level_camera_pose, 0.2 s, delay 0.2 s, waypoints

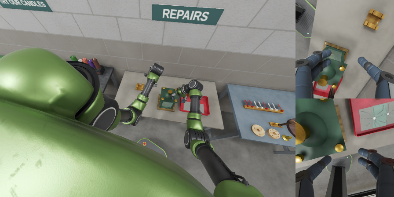R 271 777 410, 6 100 -2, 95 -6 -32, 60, tips 0 -39 145, 12 38 146, -12 37 147. L 53 717 557, 0 100 0, -11 0 99, 59, tips 0 38 145, 12 -38 147, -12 -38 147. Base. Camera 1018, 0 88 48, 100 0 0
R568694353506600498595494468060t500500500i500500500m500500500 L513679389500600500489500599059t500500500i500500500m500500500 B500500500

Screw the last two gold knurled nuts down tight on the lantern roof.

R578682335506600498595494469060 L513679389500600500489500599061
